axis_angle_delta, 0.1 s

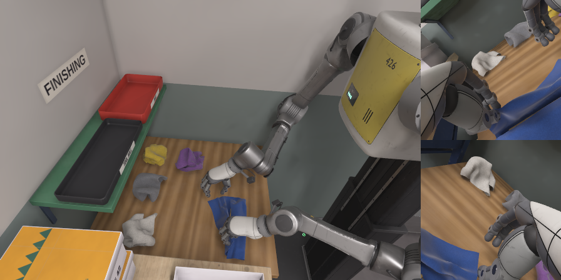R 487 -23 71, 4 1 -100, 98 17 4, 40, tips 14 22 134, 25 79 136, 6 79 135, -11 79 131. L 426 158 74, 25 -1 -97, -97 5 -25, 0, tips 18 -46 133, 25 -60 135, 7 -57 135, -11 -53 131. Base. Camera 495 572 885, 3 -75 -66, -100 -8 4

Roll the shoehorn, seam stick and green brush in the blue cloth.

right position: -0.6 0.3 -1.6; rotation: 0.00 0.01 1.00 4.5; gripper: 4.0; thumb: 0.0 0.0 0.0; index: 0.0 0.1 -0.1; middle: 0.0 0.0 0.0
left thumb: 0.1 -1.2 -0.4; index: -0.2 0.9 -0.3; middle: 0.0 0.4 -0.2; ring: 0.0 0.0 0.0
